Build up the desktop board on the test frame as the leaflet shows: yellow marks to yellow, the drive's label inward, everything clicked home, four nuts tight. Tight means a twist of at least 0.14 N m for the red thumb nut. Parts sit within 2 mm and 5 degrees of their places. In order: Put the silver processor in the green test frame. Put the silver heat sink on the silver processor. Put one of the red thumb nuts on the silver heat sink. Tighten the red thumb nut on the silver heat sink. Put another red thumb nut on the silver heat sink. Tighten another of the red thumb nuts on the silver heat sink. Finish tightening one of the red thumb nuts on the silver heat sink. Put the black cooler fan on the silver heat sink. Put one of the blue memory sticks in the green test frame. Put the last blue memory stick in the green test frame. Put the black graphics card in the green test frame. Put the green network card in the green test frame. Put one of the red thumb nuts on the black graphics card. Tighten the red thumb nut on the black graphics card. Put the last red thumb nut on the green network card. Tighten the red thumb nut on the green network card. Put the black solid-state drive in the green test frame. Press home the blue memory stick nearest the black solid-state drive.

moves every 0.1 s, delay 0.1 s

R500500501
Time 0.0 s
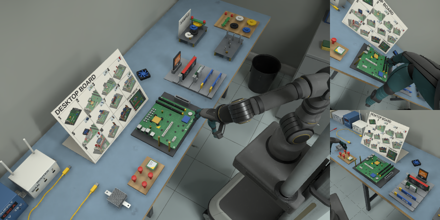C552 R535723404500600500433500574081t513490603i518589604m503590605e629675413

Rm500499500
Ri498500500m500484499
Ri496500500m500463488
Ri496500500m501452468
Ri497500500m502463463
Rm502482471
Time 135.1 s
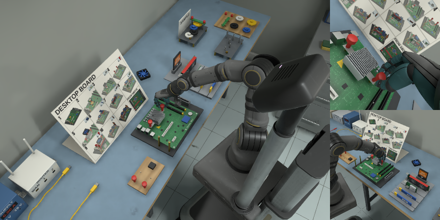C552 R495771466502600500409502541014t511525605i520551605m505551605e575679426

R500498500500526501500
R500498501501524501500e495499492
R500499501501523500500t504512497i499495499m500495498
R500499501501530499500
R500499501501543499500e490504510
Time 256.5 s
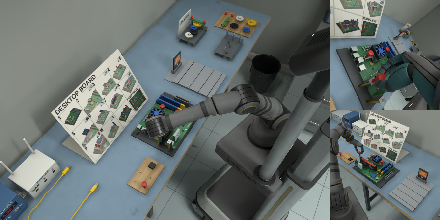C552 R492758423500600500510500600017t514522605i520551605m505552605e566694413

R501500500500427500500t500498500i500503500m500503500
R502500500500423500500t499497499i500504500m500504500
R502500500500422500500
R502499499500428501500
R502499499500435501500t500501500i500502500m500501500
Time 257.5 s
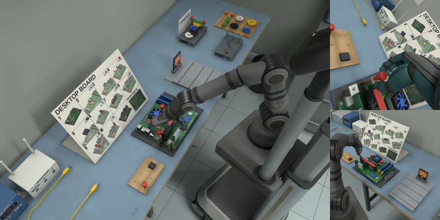C552 R493758422502600501400502495025t513520604i520558605m505558605e589678431

R498497501499443502500
R498497500498436502500
R498496500497430502500
R498497500497425501500
R499497501497422500500
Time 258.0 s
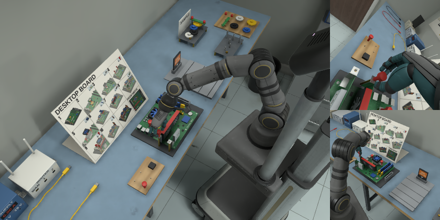C552 R492758422501600502434502425025t513520604i520558605m505558605e582681442

R499498502498422500500
R500499503498422500500
R500500503499422499500
R501500503499422499500
R501501503500433499500t500504500i500495500m500495500
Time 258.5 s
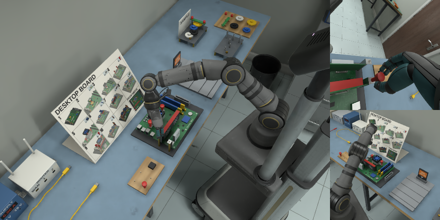C552 R492757422499600500531501405025t513520604i520558605m505558605e561699450

R502501502500455499500
Rt500504500i500494500m500495500
Rt500504500i499499500m500495500
Rm500501500
R501500502500500499500t500499500i499498499m500499499
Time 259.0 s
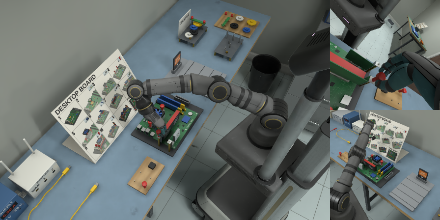C552 R492758422499600500573500431017t513524604i520554606m505553606e549714442

R501500502500511499500t501504499i500495499m500497499
R501500501500533500500t501508498i500493499m500494498
R501499501500554500500t501510497i499494499m500494498
R501499501500569500500
R501499501500576500500t501510497i499494498m500493498
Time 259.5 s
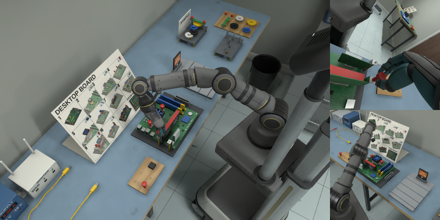C552 R492758422500600500546501411015t513526604i520552606m505553605e553708447

R501499501499579500500e560441499
R501499502499580500500
R501499502499580500500m499495498
R501499503500578500500
R501500503500574501500
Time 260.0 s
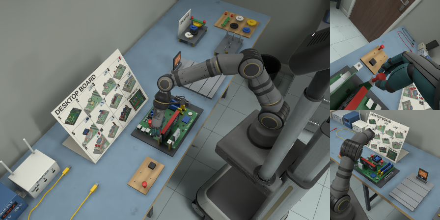C552 R492758422501600500447501415014t512524604i521551605m505552605e575686448

R501500503501569501500
R501500503500562501500
R501499502500556501500e518492466
R500499501500553502500
R500499501500553501500e505499467
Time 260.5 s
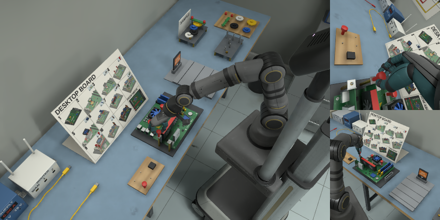C552 R492758422502600500401502486014t513526604i521553605m505552605e588678434

R500499501501556501500
R499499502502560501500
R499498502503567501500t502508498i498493498
R499498502503573501500
R499498502503577501500
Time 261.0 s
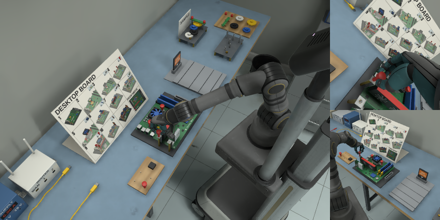C552 R492758422502600498420503560014t513526604i521552605m505552605e587679423

R500498502503579501500
R500499502503579500500
R501499501502570500500
R501499500502548499500t503512497i499496499m500497498
hold
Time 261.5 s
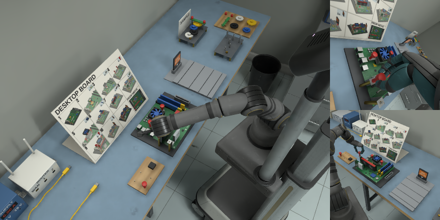C552 R492758423500600499508501600014t512524604i520550605m505551605e570692410

hold
hold
Rt502508498i499497499m500497499
hold
Rt501505499i499498500m500498500
R501499502500499500500t500501500i500499500m500499500
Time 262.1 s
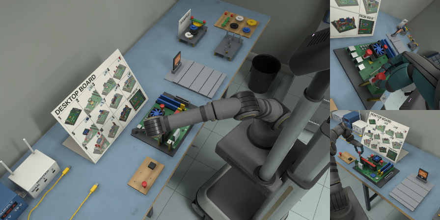C552 R492758422500600500522500598015t513525604i520552606m505552605e565697408

R500499502500490500500t500499500i500501500m500501500
R500500502500469500500t500499500
R500500502500447500500t500498500i500502500m500503500
R501500501500432500500t500498500i500503500m500503500
R502500500500425500500t500497500i500504500m500504500
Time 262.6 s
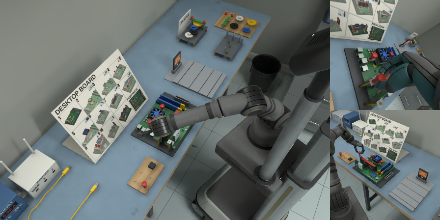C552 R492758423500600500489500599020t513521605i520553606m505554605e570692409

R502500499499422500500t500498499
R502500499499423500500
R502499499499428500500t500501500i500502500
R501499499500434501500m500501500
R501498500500440502500e511493532
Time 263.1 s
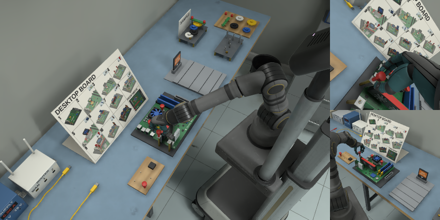C552 R492759422502600500411502545026t513519604i520557606m505557605e586679422

R500498502500445502500t500501500
R499497504500449502500
R498497503499448502500
R498497502498444502500
R498496500498439502500e476513535
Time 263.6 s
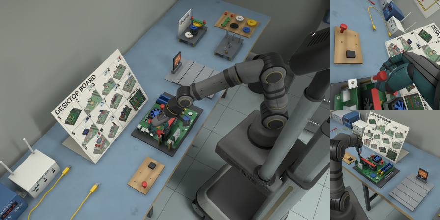C552 R493759423502600502403503475025t513520605i520558606m505558605e588678433

R498496500497432501500
R498496500497427501500
R499497501497423501500
R500498502497422500500
R500498502498421500500
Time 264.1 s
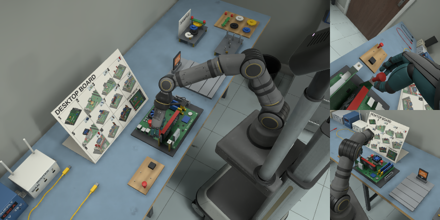C552 R492758422500600502461502408025t513520605i520558606m505558605e576685446

R500499503498421499500
R500500503499421499500
R501501503499426499500t500503500i500496500m501497500
R502501502500446499500t500505500i500493500m501495500
Rt500505500m500495500
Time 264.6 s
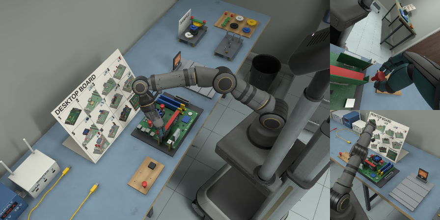C552 R491758422499600500559501419023t513521605i520557606m505557605e554707447

Rt500505500i500498499m500495500
Rt500505500m500499500
R501500502t500503499i499496499m500498499
R501500502500504499500t501507498i499493499m500496498
R501500501500524500500t501510496i499491498m500494497
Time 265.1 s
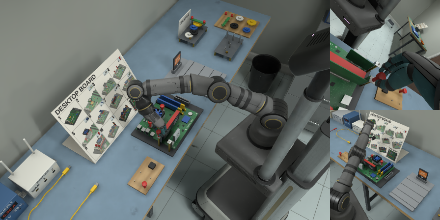C552 R492758422500600500573500431016t513525605i520553605m505554606e549715442

R501499501500546500500i499493498
R501499501500565500500t501510497e545441528
R501499501499574500500
R501499501499578500500
R501499502499579500500
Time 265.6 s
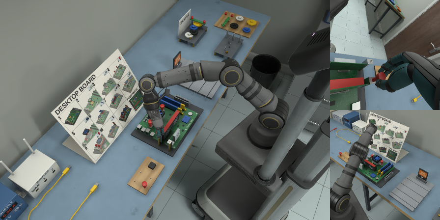C552 R492758422500600501516501401014t512525604i521552605m506552605e560700450

R501499502500580500500
R501499502500579500500
R501499503500575501500
R501500503500571501500
R501500503500565501500t503511497
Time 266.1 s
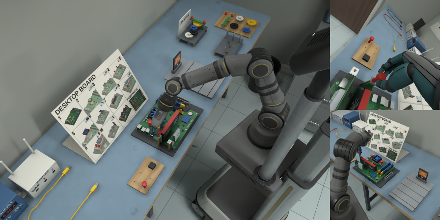C552 R492758422501600501423501436014t511525604i520551605m506553605e581682443

R500499502500559501500e521490465
R500499501500554502500
R500499501500552501500e508499466
R500499501500554501500
R500499501501558501500
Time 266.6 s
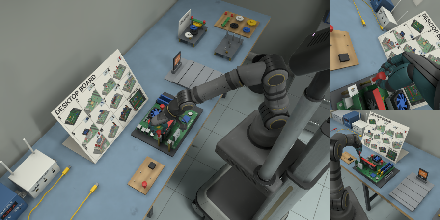C552 R492758422502600499400502508014t513526604i521553606m506553605e589678430

R499499502503565501500
R499498502504571501500
R499498502504575501500
R499498502503578501500
R500499502503578500500
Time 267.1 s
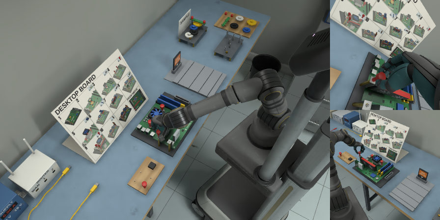C552 R492758422501600498443502582014t513525604i520552605m506552605e583682418

R501499502502576500500
R501499501502557499500
R501499501502535499500
hold
hold
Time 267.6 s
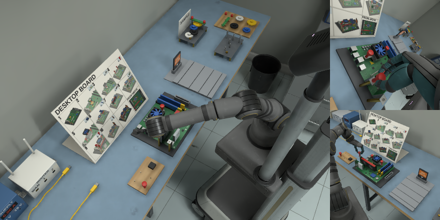C552 R492758422500600499519501598014t512524604i520551605m506552604e567696408

hold
hold
R501499501500499500500t503510497i499497499m500497499
R500499501500494500500t501504499i500499500m500499500
R500499502500475500500t500499500i500501500m500501500
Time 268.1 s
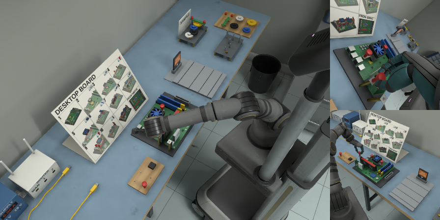C552 R492758422500600500522500598015t512524604i520551605m506552605e565697408

R500499502500453500500t500499500i500501500m500501500
R501499502500435500500t500498500i500502500m500502500
R501500501500426500500t500499500i500503500m500503500
R502500499500422500500t499498500i500504500m500504500
R502500499500422500500
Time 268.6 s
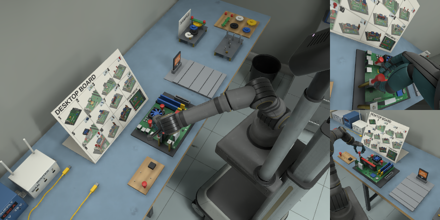C552 R492758423500600500457500590022t513520605i520554605m506555605e577686413

R502500499500427500500t499499499
R502499499500433500500t500500499i500502500
R501499500499439501500t500501500i500502500m500501500
R500498502499444502500e506495532
R499497503499448502500
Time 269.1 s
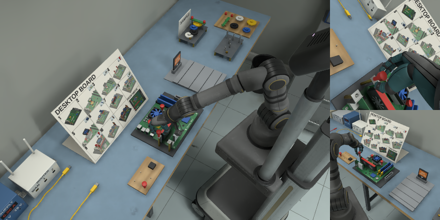C552 R493759422503600500402503519025t512520604i520557605m506557605e588678426

R498496503500449502500
R498497502499445502500
R498497501498440502500
R498497500497434501500
R498496500497428501500
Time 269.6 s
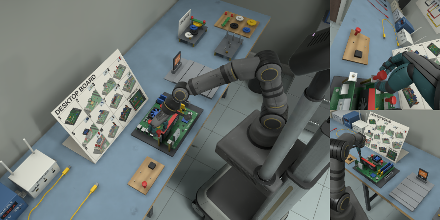C552 R493759423502600502413503450025t512520605i520558605m506558605e586679437

R499496500497424501500
R499497501497422501500
R500498502497421500500
R500499503498421500500
R501500503499421499500
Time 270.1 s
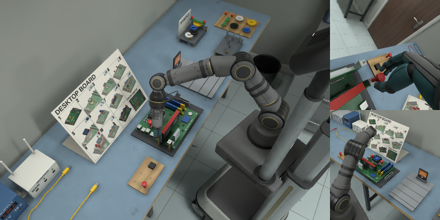C552 R492758422499600501496501400025t512520605i520558605m506558605e569691449

R501501503499423499500t500502500i500499500
R502501503500439498500t500506500i500495500m500496500
R502501502
Rt500505500i500495500m500496500
Rt500505500i499500500m500496500
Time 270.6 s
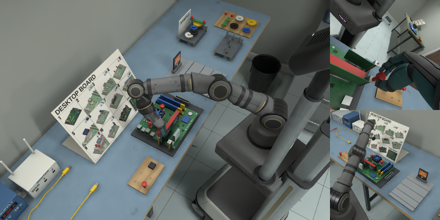C552 R492758422500600500571500429017t512525605i520555606m506555605e550713443

R501500501500498500500t501502499i499498499m500499500
R501500501500501500500t501506498i499497499m500498499
R501500501500517500500t501510496i499494498m499496498
R501499501500540500500t501511497
R501499501500560500500
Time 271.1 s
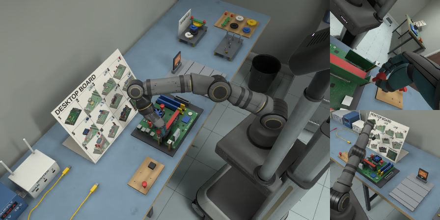C552 R492758423500600500567500426015t512526604i520553605m505554605e549714442

R501499501499571500500m500496499
R501499501499577500500
R501499501499578500500t501509498
R501499501500579500500t501510497
R500499501500579500500
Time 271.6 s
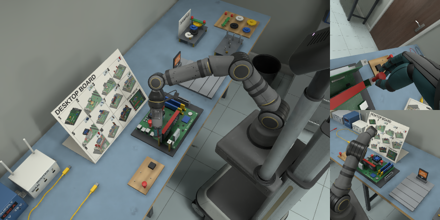C552 R492758422500600500480500402015t512526604i520553605m505553605e567692450

R500500502500576501500i500496499
R501500502500572501500t501511497
R501500502500567501500
R500499502500561501500e523489464
R500499501500555502500
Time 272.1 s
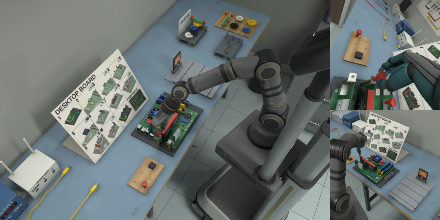C552 R492758423502600501408502462014t512527604i521553605m505554605e585679439

R499499501500553502500e509497466
R499499501500554501500
R499499501501557501500
R498499502502562501500t502508498i498494499m500495498
R498498503503569501500e478515461
